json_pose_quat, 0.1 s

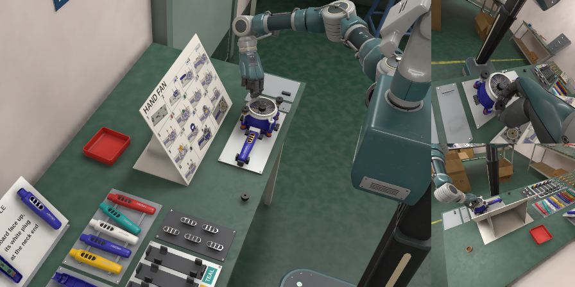R 470 -408 857, 0 0 -100, -58 81 0, 17, tips 14 31 124, 24 63 126, 7 63 125, -10 40 59, -21 39 53. Base. Camera 181 906 1963, 21 -66 -72, -94 -35 5
{"arm": {"position": [0.470, -0.408, 0.857], "rotation": [0.001, 0.306, -0.952, 0.000], "gripper": 0.017, "thumb": [0.014, 0.031, 0.124], "index": [0.024, 0.063, 0.126], "middle": [0.007, 0.063, 0.125], "ring": [-0.010, 0.040, 0.059], "little": [-0.021, 0.039, 0.053]}, "base": [0.000, 0.000, 0.000]}

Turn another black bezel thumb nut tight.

{"arm": {"position": [0.470, -0.409, 0.857], "rotation": [0.000, 0.080, -0.997, -0.001], "gripper": 0.002, "thumb": [0.017, 0.044, 0.120], "index": [0.023, 0.055, 0.123], "middle": [0.006, 0.056, 0.122], "ring": [-0.010, 0.041, 0.057], "little": [-0.021, 0.040, 0.052]}}
